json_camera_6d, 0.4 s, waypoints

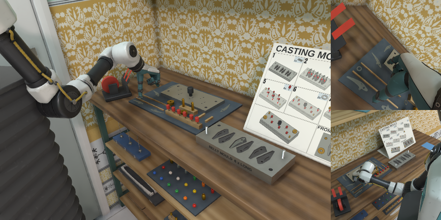R -69 -87 1119, 11 87 48, 63 -44 65, 64, tips 17 -5 125, 16 106 124, 6 42 73, -10 39 64, -21 38 58. Base. Camera 522, -10 -87 -48
{"arm": {"position": [-0.069, -0.087, 1.119], "rotation": [-0.772, -0.230, 0.593, 0.626, -0.436, 0.646], "gripper": 0.064, "thumb": [0.017, -0.005, 0.125], "index": [0.016, 0.106, 0.124], "middle": [0.006, 0.042, 0.073], "ring": [-0.010, 0.039, 0.064], "little": [-0.021, 0.038, 0.058]}, "base": [0.000, 0.000, 0.000]}

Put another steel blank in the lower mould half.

{"arm": {"position": [-0.067, -0.090, 1.125], "rotation": [-0.751, -0.256, 0.609, 0.652, -0.433, 0.622], "gripper": 0.052, "thumb": [0.015, 0.004, 0.123], "index": [0.015, 0.093, 0.125], "middle": [0.006, 0.043, 0.074], "ring": [-0.010, 0.040, 0.065], "little": [-0.021, 0.039, 0.059]}, "base": [0.000, 0.000, 0.000]}
